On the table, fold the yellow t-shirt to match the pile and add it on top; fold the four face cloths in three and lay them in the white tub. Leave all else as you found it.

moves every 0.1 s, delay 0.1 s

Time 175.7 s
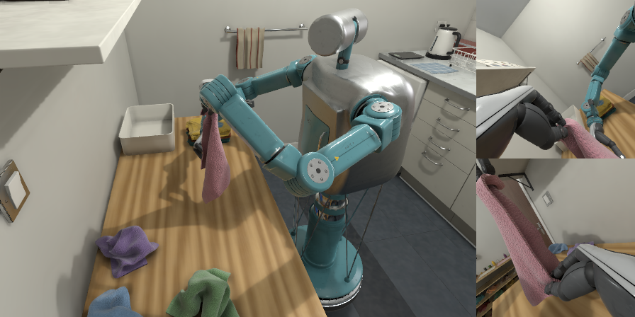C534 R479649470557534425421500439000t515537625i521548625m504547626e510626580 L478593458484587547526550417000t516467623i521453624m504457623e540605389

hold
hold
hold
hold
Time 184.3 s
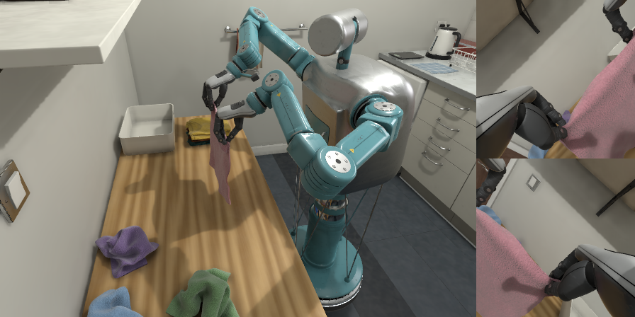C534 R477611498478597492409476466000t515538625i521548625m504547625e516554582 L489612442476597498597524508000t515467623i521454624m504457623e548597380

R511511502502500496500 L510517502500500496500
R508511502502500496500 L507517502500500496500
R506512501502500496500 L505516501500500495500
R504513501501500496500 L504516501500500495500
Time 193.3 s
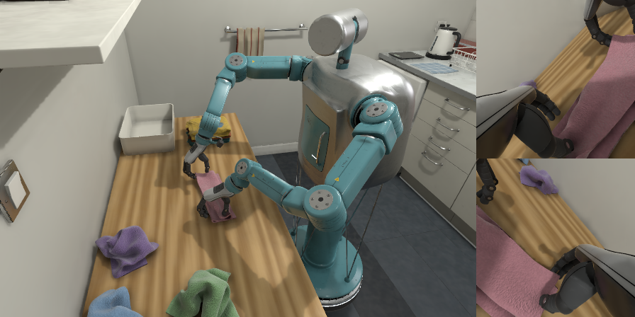C534 R461682494520598508409522465042t515518624i521575626m504575625e498594558 L479685439494600499599506508047t515486624i521425625m504425625e554629386

Lt499496501
Lt499496500
Lt500497500
hold
hold
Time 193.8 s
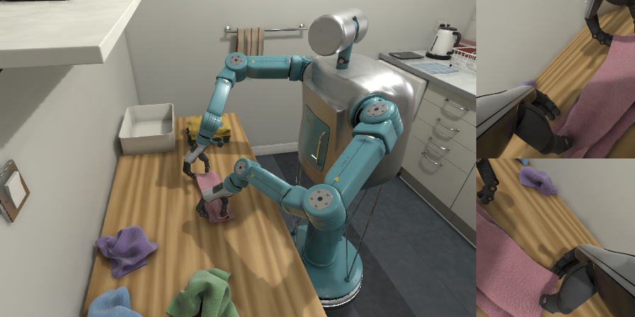C534 R460682494519598508409521465042t515518624i521575626m504575625e498594558 L478685439494600499600506508041t515481625i521425625m504425625e553629386

R500498500500501501500 L498498500500499499500t500499499
R500496500499502501500 L497496500500499498500
R499495500499502502500 L496494500501498497500
R499494500499502502500 L495493500501498496500t500501500e491492503
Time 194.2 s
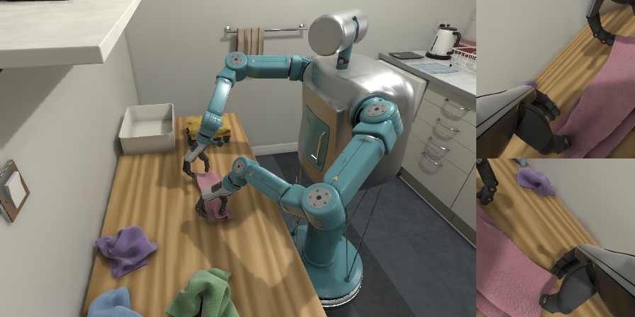C534 R460681494518598507408519467042t515518624i521575626m504575625e498593558 L477684439496600499599504509040t515480624i521425625m504425625e552628387

R500493500499503502500 L495492500500498495500
R500493500499503503500 L495491501500498495500
R500494499499502503500 L495491501501497495500
R500494500499502503500 L496490501501498495500
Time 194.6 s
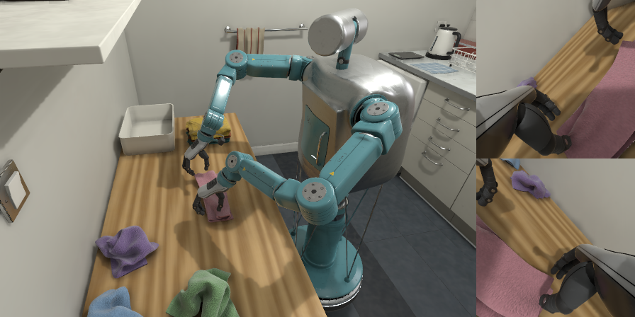C534 R460678494515599504406515470042t515518624i521575626m504575625e498592560 L476680440503600500599497513041t515481624i521425625m504425625e549625388

R500495500 L497492501500499496500
R500497500500501501500 L498494502500499497500
R500499500500501501500
hold
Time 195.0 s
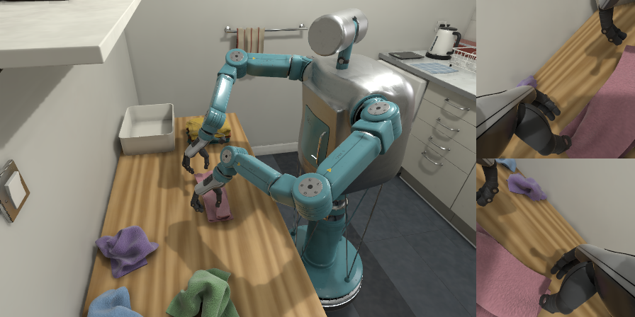C534 R460677494512599504405512472042t515518624i521575626m504575625e498590560 L475677440509600501598491515041t515481624i521425625m504425625e546623390

hold
R500500500500499500500 L499500505500501500500
R499500499500498499500 L497500511500502499500
R499501498500497499500 L495500516501503498500
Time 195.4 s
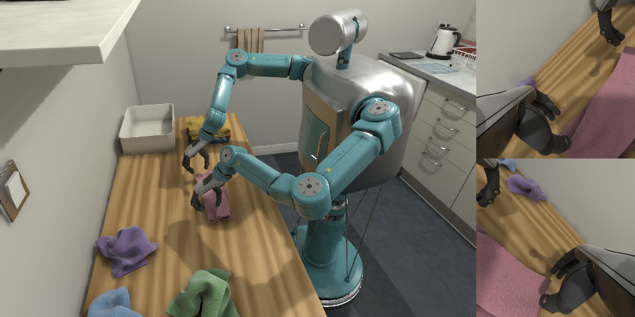C534 R460677494512599504405512471042t515518624i521575626m504575625e498590560 L474677442509600501599491514041t515481624i521425625m504425625e545623391

R499501497500496499500 L494501517501504498500
R499502497501495499500 L494501517500504498500
R499502498501495499500 L495501515500504498500
R499503498500496499500 L496501513500504498500
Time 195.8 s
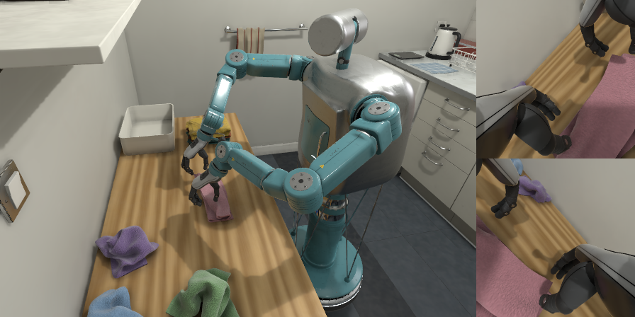C534 R459677493513599505407514465042t515518624i521575626m504575625e498591560 L472678449513599501599487509041t515481624i521425625m504425625e541623396

R499504498500496499500 L496502511501504498500
R499506498501496498500 L496506509501504498500
R499508498501497498500 L497509506500503498500
R499509498500498499500 L498509504
